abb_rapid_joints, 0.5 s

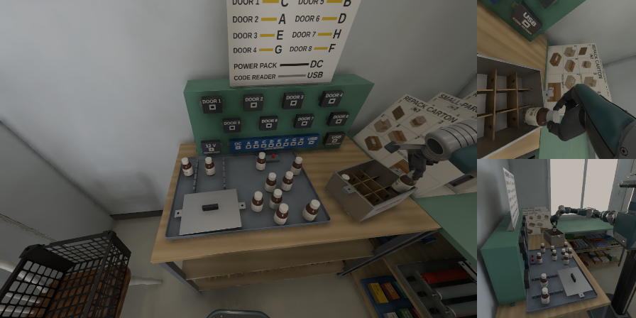R joints 53 80 -44 90 48 -76 23, 517 -580 173, -16 -36 -92, 92 -38 -2, 12, tips 16 27 124, 15 63 125, 7 45 63, -11 43 56, -22 42 51. Torso joints 672. Base. Camera 135 -3 578, 73 3 -69, 4 -100 0
MoveAbsJ [52.5,79.7,-44.5,89.6,47.9,-75.6,23.5], vmax, fine, tool0;
g_MoveTo 12.0;
Set_thumb [15.6,26.9,124.1];
Set_index [15.2,62.8,125.2];
Set_middle [6.7,45.0,63.1];
Set_ring [-10.5,42.5,55.9];
Set_little [-21.6,41.6,51.0];
Set_torso [672.2];
Set_base [0.0,0.0,0.0];

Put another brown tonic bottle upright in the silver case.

MoveAbsJ [46.0,79.5,-47.0,89.0,45.3,-68.1,29.0], vmax, fine, tool0;
g_MoveTo 0.0;
Set_thumb [17.5,48.7,117.2];
Set_index [18.5,41.9,117.3];
Set_ring [-10.8,42.8,55.5];
Set_little [-20.8,40.8,51.8];
Set_base [0.1,0.1,0.0];
